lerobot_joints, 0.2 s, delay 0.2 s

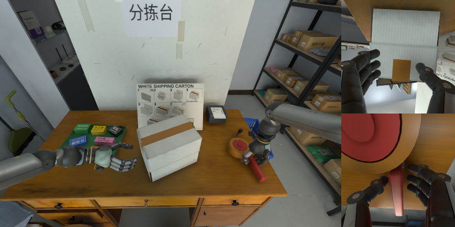R joints 78 64 -102 74 -71 4 -167, 478 -515 30, -10 3 -99, -4 -100 -2, 36, tips 0 -28 145, 23 26 146, 0 25 146, -23 25 146. L joints 73 54 -105 95 -9 32 -33, 553 83 146, 13 -91 -40, 99 14 0, 69, tips 0 44 145, 23 -43 146, 0 -42 146, -23 -43 146. Torso joints 769. Base. Head -11 40. Camera 138 -17 720, 75 -15 -65, -19 -98 0
{"right_j1.pos": 78.0, "right_j2.pos": 63.9, "right_j3.pos": -102.5, "right_j4.pos": 74.2, "right_j5.pos": -71.1, "right_j6.pos": 3.7, "right_j7.pos": -167.1, "right_grip.pos": 28, "right_thumb_x.pos": 0.0, "right_thumb_y.pos": -28.4, "right_thumb_z.pos": 145.2, "right_index_x.pos": 23.0, "right_index_y.pos": 25.9, "right_index_z.pos": 146.5, "right_middle_x.pos": 0.0, "right_middle_y.pos": 25.2, "right_middle_z.pos": 146.1, "right_ring_x.pos": -23.0, "right_ring_y.pos": 25.1, "right_ring_z.pos": 146.4, "left_j1.pos": 72.8, "left_j2.pos": 53.8, "left_j3.pos": -105.2, "left_j4.pos": 94.9, "left_j5.pos": -9.2, "left_j6.pos": 31.5, "left_j7.pos": -32.6, "left_grip.pos": 55, "left_thumb_x.pos": 0.0, "left_thumb_y.pos": 44.3, "left_thumb_z.pos": 145.0, "left_index_x.pos": 23.0, "left_index_y.pos": -42.5, "left_index_z.pos": 146.4, "left_middle_x.pos": 0.0, "left_middle_y.pos": -42.3, "left_middle_z.pos": 146.0, "left_ring_x.pos": -23.0, "left_ring_y.pos": -42.6, "left_ring_z.pos": 146.2, "t1.pos": 768.6, "forward.pos": 0.0, "left.pos": 0.0, "turn_left.pos": 0.0, "pan.pos": -11.0, "tilt.pos": 40.2}

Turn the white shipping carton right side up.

{"right_j1.pos": 80.7, "right_j2.pos": 64.9, "right_j3.pos": -103.6, "right_j4.pos": 75.8, "right_j5.pos": -72.5, "right_j6.pos": 4.1, "right_j7.pos": -166.5, "right_grip.pos": 29, "right_thumb_x.pos": 0.0, "right_thumb_y.pos": -27.8, "right_thumb_z.pos": 145.1, "right_index_x.pos": 23.0, "right_index_y.pos": 26.1, "right_index_z.pos": 146.8, "right_middle_x.pos": 0.0, "right_middle_y.pos": 25.7, "right_middle_z.pos": 146.0, "right_ring_x.pos": -23.0, "right_ring_y.pos": 25.9, "right_ring_z.pos": 146.8, "left_j1.pos": 72.8, "left_j2.pos": 53.8, "left_j3.pos": -105.2, "left_j4.pos": 94.9, "left_j5.pos": -9.2, "left_j6.pos": 31.5, "left_j7.pos": -32.6, "left_grip.pos": 55, "left_thumb_x.pos": 0.0, "left_thumb_y.pos": 44.5, "left_thumb_z.pos": 145.0, "left_index_x.pos": 23.0, "left_index_y.pos": -42.8, "left_index_z.pos": 146.4, "left_middle_x.pos": 0.0, "left_middle_y.pos": -42.6, "left_middle_z.pos": 146.1, "left_ring_x.pos": -23.0, "left_ring_y.pos": -42.9, "left_ring_z.pos": 146.2, "t1.pos": 768.9, "forward.pos": 0.1, "left.pos": -0.1, "turn_left.pos": 0.0, "pan.pos": -11.0, "tilt.pos": 40.2}
